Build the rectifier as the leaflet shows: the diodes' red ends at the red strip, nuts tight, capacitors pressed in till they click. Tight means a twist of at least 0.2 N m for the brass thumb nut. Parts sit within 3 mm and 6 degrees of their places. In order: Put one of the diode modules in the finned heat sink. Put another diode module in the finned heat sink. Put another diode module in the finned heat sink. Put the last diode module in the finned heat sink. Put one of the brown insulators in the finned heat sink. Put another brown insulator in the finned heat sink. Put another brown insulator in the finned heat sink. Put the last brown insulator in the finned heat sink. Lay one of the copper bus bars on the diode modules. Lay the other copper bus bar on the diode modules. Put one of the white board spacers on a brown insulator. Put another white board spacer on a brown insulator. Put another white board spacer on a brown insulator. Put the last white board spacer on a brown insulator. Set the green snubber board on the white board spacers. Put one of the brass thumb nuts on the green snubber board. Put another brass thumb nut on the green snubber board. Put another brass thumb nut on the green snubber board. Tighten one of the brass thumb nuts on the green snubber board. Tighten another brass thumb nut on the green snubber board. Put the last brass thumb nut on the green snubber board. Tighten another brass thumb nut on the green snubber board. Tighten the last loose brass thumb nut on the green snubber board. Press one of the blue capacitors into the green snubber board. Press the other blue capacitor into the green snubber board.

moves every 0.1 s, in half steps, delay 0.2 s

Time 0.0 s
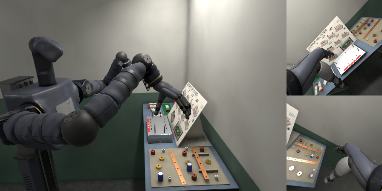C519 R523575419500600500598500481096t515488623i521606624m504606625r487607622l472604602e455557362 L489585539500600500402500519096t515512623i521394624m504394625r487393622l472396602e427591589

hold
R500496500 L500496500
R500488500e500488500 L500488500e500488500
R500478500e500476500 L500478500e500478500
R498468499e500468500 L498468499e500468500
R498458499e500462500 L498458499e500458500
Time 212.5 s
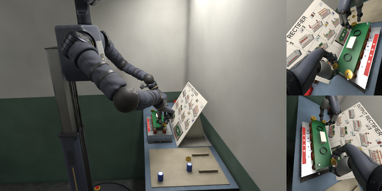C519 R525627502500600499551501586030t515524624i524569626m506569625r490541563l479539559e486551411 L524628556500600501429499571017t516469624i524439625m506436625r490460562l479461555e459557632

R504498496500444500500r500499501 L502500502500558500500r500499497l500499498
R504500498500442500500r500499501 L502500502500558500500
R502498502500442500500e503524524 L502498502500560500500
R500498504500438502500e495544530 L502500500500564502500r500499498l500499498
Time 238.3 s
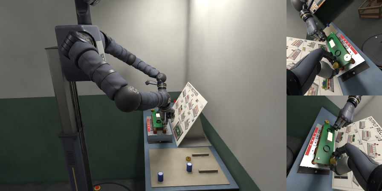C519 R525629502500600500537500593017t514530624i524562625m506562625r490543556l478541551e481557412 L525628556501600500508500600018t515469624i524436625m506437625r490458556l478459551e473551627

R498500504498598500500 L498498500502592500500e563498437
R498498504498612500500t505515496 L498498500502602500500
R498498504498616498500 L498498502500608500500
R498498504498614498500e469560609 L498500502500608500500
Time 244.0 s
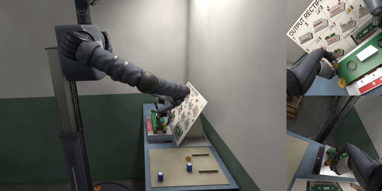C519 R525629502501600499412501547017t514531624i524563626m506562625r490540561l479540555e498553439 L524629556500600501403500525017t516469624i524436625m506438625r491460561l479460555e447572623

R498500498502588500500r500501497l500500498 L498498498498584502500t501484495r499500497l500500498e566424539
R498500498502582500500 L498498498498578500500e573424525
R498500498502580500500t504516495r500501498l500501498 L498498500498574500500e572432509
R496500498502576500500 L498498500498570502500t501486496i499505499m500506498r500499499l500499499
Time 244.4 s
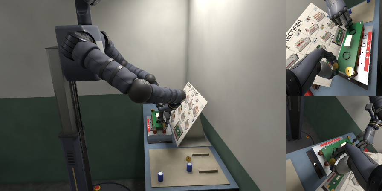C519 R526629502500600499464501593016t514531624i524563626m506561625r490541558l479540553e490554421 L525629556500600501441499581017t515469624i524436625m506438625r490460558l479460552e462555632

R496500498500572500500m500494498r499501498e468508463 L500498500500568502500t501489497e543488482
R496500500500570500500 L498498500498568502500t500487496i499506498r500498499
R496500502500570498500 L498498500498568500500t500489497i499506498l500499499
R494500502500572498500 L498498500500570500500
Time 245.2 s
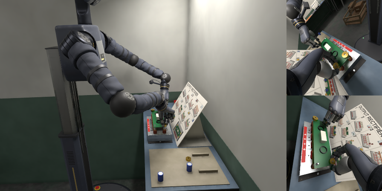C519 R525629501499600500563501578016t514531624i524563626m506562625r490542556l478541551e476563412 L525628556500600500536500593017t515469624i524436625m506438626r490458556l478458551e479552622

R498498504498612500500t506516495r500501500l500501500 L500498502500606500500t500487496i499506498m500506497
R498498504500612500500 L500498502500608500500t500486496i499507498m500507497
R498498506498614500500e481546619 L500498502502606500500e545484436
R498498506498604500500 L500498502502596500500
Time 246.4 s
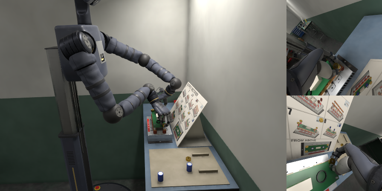C519 R525629502500600500571500430017t515530624i524563626m506561625r490543556l478542551e460588453 L525628556500600500593500462017t514469624i524436625m506438626r490457556l478458550e499549595

R500496504500472500500t500499500i500501500m500501500 L500498502500470500500t500501500i500499500m500499500
R500494504498432502500t500498500i500503500m500503500e509488426 L500496502500428500500t500502500i500497500m500497500e485504529
R502494504500404502500t500496499i500503499m500504499 L500494502500396500500t501503500i500496500m500496500
R500498500500396500500t500495500i500505499m500506499r500499502l500499501e515466387 L500496500500386500500t501504499i500495500m500494499r500501502l500501501
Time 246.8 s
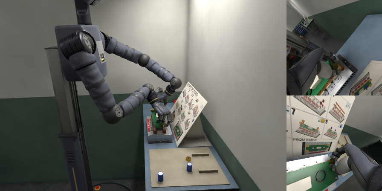C519 R525628502500600500577500436019t515529624i525564626m506562626r490543556l478542551e460588450 L525628556500600500596500472020t513471625i524436625m506437626r490457556l478458550e499549596

R498500498500396500500l500498503 L498500498498384500500t501503500i500498500m500495499r500501504l501502505
R498500498500396502500t500499500i499502500r500498506l501498506 L498500500498384500500t501502500i500499500m500497499r500502507l500501504e440506579
R498500498502394502500r500499504l500499504 L498498500498384500500m500500499l501502504
R498500498502394500500l500500502e553420428 L500498500498384498500m500501500r500500504l500501504
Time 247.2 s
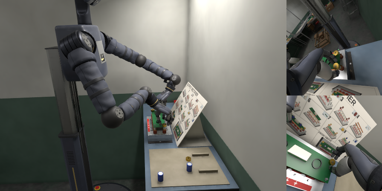C519 R525628502500600499600500507030t514524624i525569625m506569625r490542558l478541552e464580428 L525628556500600501587500550029t514475624i524431625m506430626r490458558l478460552e491552609

R500500498502400500500r500500502l500500502 L500498500498390500500r500500502l500500504
R504500496502414502500 L500498500498404500500r500500502
R504498498502426502500r500500502 L498498498498416498500r500500502
R504498498502428502500r500500502l501500501 L498498498498420498500r500500502l501500501e451500532
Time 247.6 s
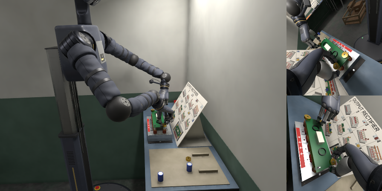C519 R524628502500600499558501581030t515525624i524569625m506570625r490541563l478540557e478560412 L525628556500600501512499599030t515476624i524431625m506430625r490459564l478461558e473551627

R504500498500428500500r500500502 L498498498496420500500e439526519
R504500500500428500500 L498498496496422500500e428552503
R500498502502424502500r500500501l500499501 L498500496498418498500e417574482
R500498502502420502500 L498500500500412498500e417580466
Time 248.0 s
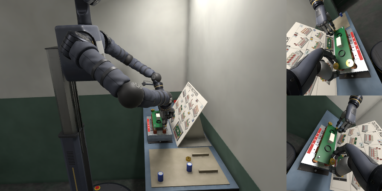C519 R525628501501600499514501599030t515525624i524569625m506570625r490541565l479540559e486552413 L524628556500600501460499592030t515476624i524431625m506430625r490459566l479461559e465553632

R500500502500414500500 L500500502500406500500
R502500502500406500500 L502500502500398500500
R502500502500400500500 L502502500502394498500
R502500500498396500500 L500500500502408498500
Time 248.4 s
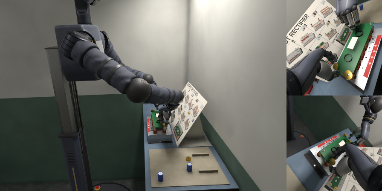C519 R525628502501600500447500585030t515525624i524569625m506570625r490540566l478539560e495552429 L524628556499600500408499540030t515476624i524431625m506430625r490459566l479461560e445573621

R502500500498398500500 L500500500502434500500
R500498500498416500500 L498500500502464500500
R500500500498440500500
R500500498498468500500
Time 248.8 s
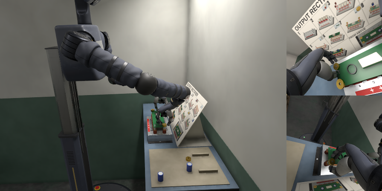C519 R525628502500600501403500525030t515525624i524569625m506570625r490541566l478539560e501550449 L524628556500600500402500481030t515476624i524431625m506430625r490459566l479461560e440585605

L500500498
hold
hold
hold
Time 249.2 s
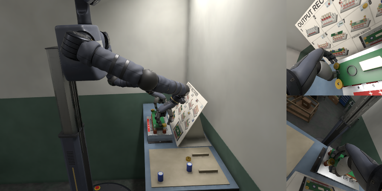C519 R525628502500600501400500504030t515525624i524569625m506570625r490541566l478539560e501550453 L524628556500600501402500479030t515476624i524431625m506430625r490459566l479461560e440585605

Ri500499500 Lt500499500m500501500
R500504502498496500500t500503500i500495500m500496500 L500504502498496500500t500494500i500504500m500505500
R500506500500492500500 L500506500500492500500
R500504500500490500500t500503500i500495500m500496500 L500504500500492500500t500495500i500504500m500505500
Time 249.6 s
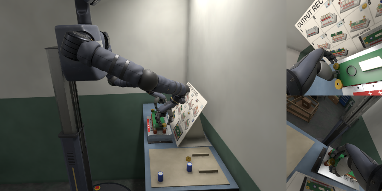C519 R525628502500600500400500505030t515525624i524569625m506570625r490541566l478539560e501550453 L524628556500600501402500479030t515476624i524431625m506430625r490459566l479461560e440585605

R500500500500490500500t500503500i500495500m500496500 L500500498500492500500t500495500i500505500m500505500
R500500500500492500500i500499500m500496501 L500500500500490500500t501500500m500505500
R500500500500492500500t500503500m500496500 L500500500500490500500t501497499i500501499m500502499
R500500500500490500500t500498500m500498500 L498500500500490500500t502490497i499503499m500503498r500500498l500500499
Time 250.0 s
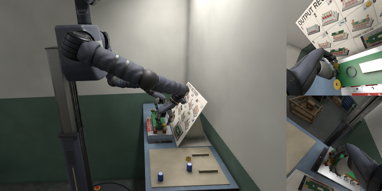C519 R525628502500600500400500498021t515528624i524564626m506565625r490541566l478539560e501550455 L524628556500600500404500473020t514471625i524435626m506436626r490459566l479461560e439586603

R502500500500498500500t501505499i499494499m500498499e502492500 L498500498500500500500t502484495i499506498m500505497r500500497l500500497
R500500500500540498500t501510498i499492498m500496498r500500497l501500497e500502466 L500500498500540500500t502483495i498508498m500507497
R500500498500584500500t501511497i499492498m500495497 L502500500500584500500r500500497l501500497
R500500498500604500500t501512497i499492498m500494498r500500497e480516403 L500498498500602500500t502485496r500500497
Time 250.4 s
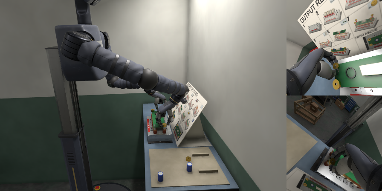C519 R525629502500600500400500493020t515528624i524564626m506563626r490541566l478539560e502549456 L524629556500600500405500469018t514469624i524436625m506437625r490459564l479461558e439587601

R500500498500608500500t503513496i499492497m500494497r500500497l501501497 L500498498500604500500l501499498
R500500498502600500500t503514496i498491497 L500498498498598502500r499500497l500500498
R500500498502592500500r500500497l500501498e464508414 L498498498498588502500
R498500498502586500500r500501497l500500498 L498498498498582500500r500499497l500500498e568424539
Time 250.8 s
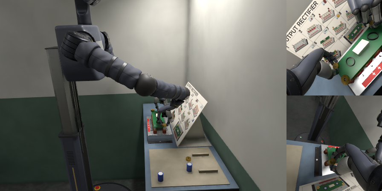C519 R525629502500600499426501567017t514530624i524563625m506562625r490540561l479539555e496553432 L524629556500600502411499546017t515469624i523436625m506437625r491460561l479460555e449568626

R498500498502582500500 L498498498498580500500e577422527
R498500498500580498500t503514496m499495498r500501497l500501498 L500498500498578502500e576434509
R498500498500578498500e470500453 L500498500498574502500r499499498l500499499
R498500498502572500500 L500498500498570500500
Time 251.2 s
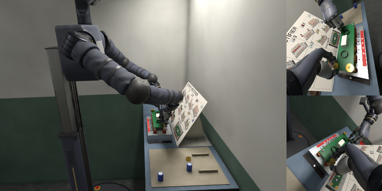C519 R525629502500600499474501597017t514530624i524563625m506562624r490541559l479540553e490553421 L525629556501600501449499586017t514469624i523436625m506437625r490459558l479460553e461556631

R496500500502570500500r499501499l500501499 L498496500498570500500
R496500502500570500500e459534484 L498498500500570502500t500485495i499509497r500499499l500499499e544504466
R496500502500572500500 L498498498500572500500
R496500502500576500500 L498498500500574500500
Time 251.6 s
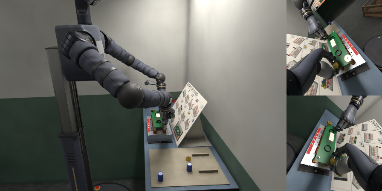C519 R525629502500600499530501595017t514530624i524563625m505562625r490542557l478541552e484554412 L525628556501600500502500600017t516469624i523435626m506437625r490458556l478459552e471553627

R496500502500586498500 L498498500500584500500
R498500504498600498500 L500498500500596500500
R498498504498608500500e455578574 L500498502502604500500e565490431
R498498502500610500500t505514496r500501499 L500498502502606500500
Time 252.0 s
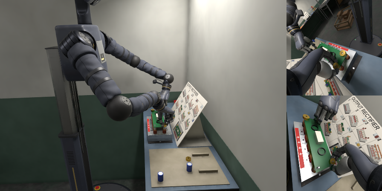C519 R525629502500600500578500563017t513530624i524563625m505562625r490542556l478542551e472568414 L525629556500600500557500582017t515469624i524436625m506437625r490457556l478458551e482554617

R498498504498610500500 L500498502502606500500
R498498504498608500500e485542615 L498498502500604500500
R498496504498592500500 L498498502500588500500
R498496504498570500500 L500498502502568500500
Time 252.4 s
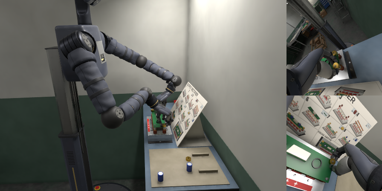C519 R525629502500600501597501475017t514530624i524563625m505562625r490543556l478542551e462585438 L525629556500600499600500505017t514469624i524436625m506437625r490457556l478458551e496552599

R498496504498542500500 L500498502502540500500
R498496504498516502500
R500498502498504502500t507514496 L498498502500502500500
hold
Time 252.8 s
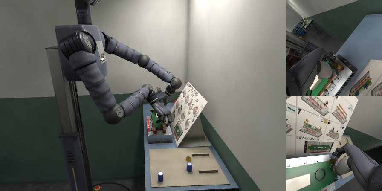C519 R525629502501600501578500437017t513530624i524563625m506562625r490543556l478542551e461587449 L525629556500600500593500464017t514469624i524436625m506437625r490457556l478458551e498551595

R498496502t506512497i499493498m500495499 Lt502487496i499506498
R498496502500498500500t502505499i499497499m500498499 L500498502500494500500t501495498i500503499m500502499
R500498502500490500500t500499500i500501500m500501500 L500498502500488500500t500501500i500499500m500499500
R500496502500460500500t500498500i500502500m500502500 L498496504500454500500t500502500i500498500m500498500e493500518
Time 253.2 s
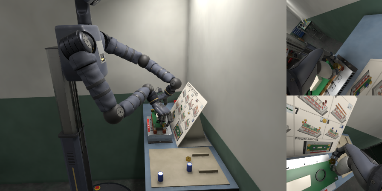C519 R525629502500600500577500436018t513530624i524563625m506563625r490543556l478542551e462587450 L525629556500600500593500463017t514469624i524436625m506437625r490457556l478458551e498551595

R500494500500426500500t500497500i500503500m500503500e512482416 L500494502500414498500t500503500i500497500m500497500
R498496498500408500500t500496500i500504500m500504500 L500496500500392498500t501503500i500496500m500496500
R498500498500404502500t500497500i500504500r500500501 L498498498498388500500t501504500m500496500r500500503l500501503
R498500498500402500500t501498500r500499502l500499501e522450405 L498498500498386500500t501503500r500501504e447508572
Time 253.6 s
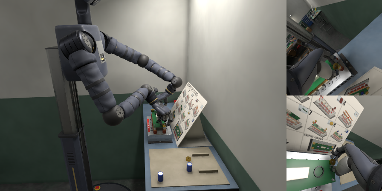C519 R525628502500600500593500462022t513528624i524565626m506565625r490543556l478542551e463585440 L525628556500600500600500496023t513472624i524434625m506434625r490457556l478458551e496551599

R498500498500402500500t502499500m501501500r500498506l501498505 L500498500498386500500r500502507l501502506
R498500498502402502500r500499504l500499504 L500500500498386500500l500501503
R500502500502404502500r500497504l501498504 L498500500498388500500r500500504l500500503
R502500498502420500500m500501500r500498504l501498503e552430464 L500498500498392500500r500500502l500500502e431488569
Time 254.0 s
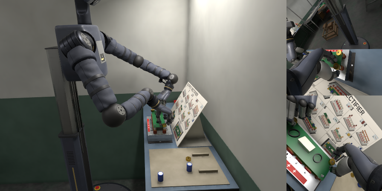C519 R525628502500600499590501544029t514525624i524569626m506568625r490541560l478540554e470571417 L525628556500600501562499579030t514476624i524431625m506430625r490459562l478460556e482554618

R502500496502442500500l501499503 L500498500498396498500r500500502
R502500496502464502500 L500498500498404498500
R500500498502484502500r500501501 L496498498496414500500r500500501l501500501e449504530
Rr500501501l500501501 L496496496496422500500r500500501e437534513
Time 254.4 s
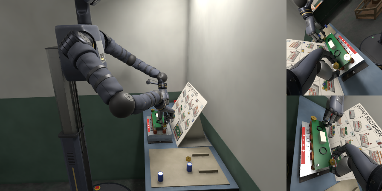C519 R525628502501600499557500582029t514525624i524569626m506569625r490539564l479538558e478561412 L525628556500600502497498600030t514476624i524431625m506430625r490459565l478460558e471552628

Rr500501501 L498496494498420498500e422566493
R500498500500500500500 L500500496500416498500l500501501e417580472
Rr500500501 L500500502500412498500
L500500502500402498500
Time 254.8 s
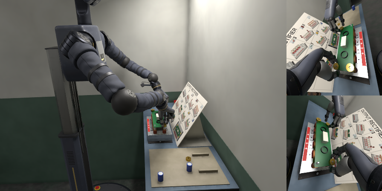C519 R525628502500600500551500586030t514525624i524569626m506569625r490540565l479539559e479559411 L524628555500600501433499574030t515476624i524431625m506430625r490459566l479460559e454563629

L502500500500396498500
L502500500500410498500
L500500500500432500500
L500500500502462500500
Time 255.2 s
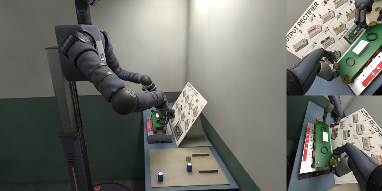C519 R525628502500600500551500586030t514525624i524569626m506569625r490540566l479539559e479559411 L524628556500600500401500511030t515476624i524431625m506430625r490459566l478461560e442580614

L500500500
L500500500500498500500
hold
R500500500
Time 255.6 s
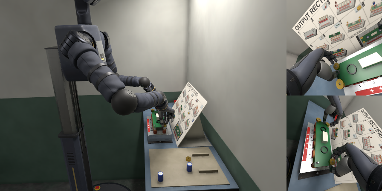C519 R525628502500600500551500586030t514525624i524569626m506569625r490540566l479539559e479559411 L524628556500600501401500488030t515476624i524431625m506430625r490459566l478461560e440583608

L498500498
R500500498 L498500496
R500500498
hold
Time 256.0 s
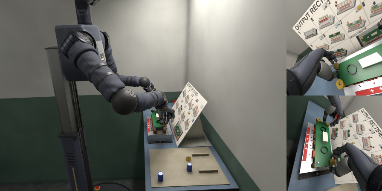C519 R525628502500600500551500586030t514525624i524569626m506569625r490540566l479539559e479559411 L524628556500600500401500487030t515476624i524431625m506430625r490459566l478461560e440583608

L500500500
hold
hold
L500502500500496500500t500496500i500504500m500505500
L500504500500492500500
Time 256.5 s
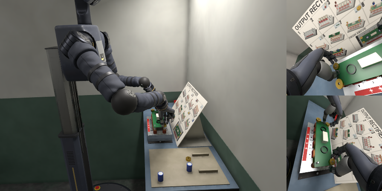C519 R525628502500600500551500586030t514525624i524569626m506569625r490540566l479539559e479559411 L524628555500600500401500487030t515476624i524431625m506430625r490459566l478461560e440583608

L498504500500490500500t500496500i500504500m500505500
L498502500500490500500t500496500i500504500m500506499
L500502500500490500500t500496500i500504500m500501499
L498502500500492500500t500496500i500504500
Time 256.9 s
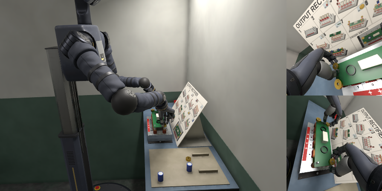C519 R525628502500600500551500586030t514525624i524569626m506569625r490540566l479539559e479559411 L524628555500600500402500480021t515471624i524436625m506435626r490459566l478461560e440585605

L498500500500492500500t501498499i499500500m500503499
L498500500500500500500t501493498i499503499m500507498r500500498l500499498
L500500500502542500500t502488496i498506498m500510497r500500497l501500497
L500500500502588502500t501490497i499505498m500508497l501499497
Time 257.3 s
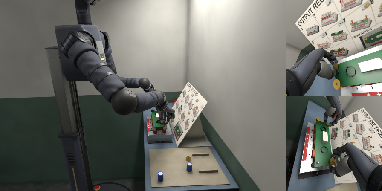C519 R525628501500600500551500586030t514525624i524569626m506569625r490540566l479539559e479559411 L524628555500600500403500476019t515470624i524437626m506434626r490459566l478461560e440586604

L498500500498608502500t501489497i499505498m500508497r500500497l501499497
L498498500498608500500t500486496i499506498m500508497r500500497
L498498500498596500500l500500498
L500498500498582500500r500500497l500500498
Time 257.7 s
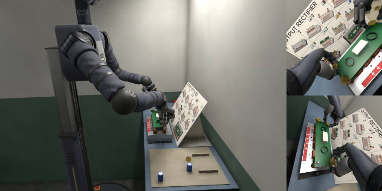C519 R525628502500600500551500586030t514525624i524569626m506569625r490540566l479539559e479559411 L524629556500600501412499548017t516469624i523438625m506436625r490459562l479460555e448570624

L500496498498576500500l500500498e565434529
L500498500498578502500e573436515
L502498502498580502500t499491497i500503499m499505498r500499497l500499498e566456499
L502498500498584500500t499490497m499506498
